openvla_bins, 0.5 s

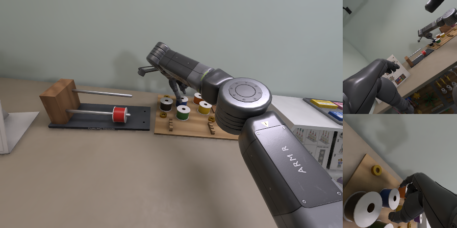R 49 -83 653, 37 82 44, 27 -55 80, 49, tips 15 3 124, 15 91 126, 6 43 74, -10 40 66, -21 39 59. L -333 158 -108, -9 40 91, -9 91 -41, 96, tips 15 12 123, 21 -106 124, 4 -106 125, -13 -107 122, -28 -104 102. Base. Head -24 20. Camera 1172, 13 -80 -59

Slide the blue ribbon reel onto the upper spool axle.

126 139 134 128 130 129 82 128 133 128 128 119 128 128 128 128 128 128 128 128 128 128 128 128 128 128 128 128 255 128 128 128 128 128 128 128 128 128 128 128 128 128 128 128 128 128 128 128 128
